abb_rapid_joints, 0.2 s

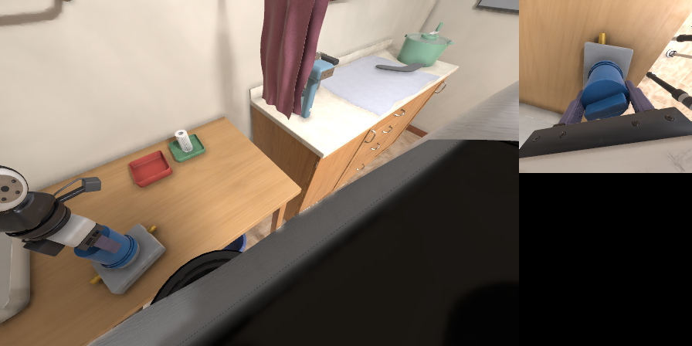R joints -105 110 80 128 68 85 -159, 530 214 144, 0 0 -100, -71 -70 0, 68. Torso joints 615. Base. Camera 234 -39 560, 53 -32 -79, -52 -85 0
MoveAbsJ [-104.6,110.2,80.1,128.2,68.0,85.0,-158.9], vmax, fine, tool0;
g_MoveTo 68.4;
Set_torso [615.1];
Set_base [0.0,0.0,0.0];

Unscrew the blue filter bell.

MoveAbsJ [-104.7,110.6,80.2,128.4,67.8,84.6,-161.0], vmax, fine, tool0;
g_MoveTo 80.4;
Set_base [-0.1,0.0,0.0];
